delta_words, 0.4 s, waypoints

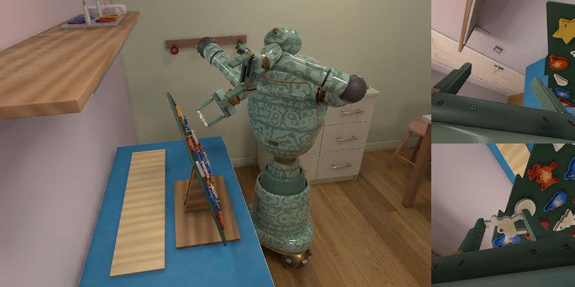R -65 515 1140, -85 52 -12, 53 79 -32, 67. L 36 300 930, -72 16 -67, -11 94 34, 110. Base. Camera 862, -2 49 87, 100 4 0

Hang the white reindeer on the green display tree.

R right 6 up 21 near 117 tipleft 10 close 10 L right 0 open 1 B500500500
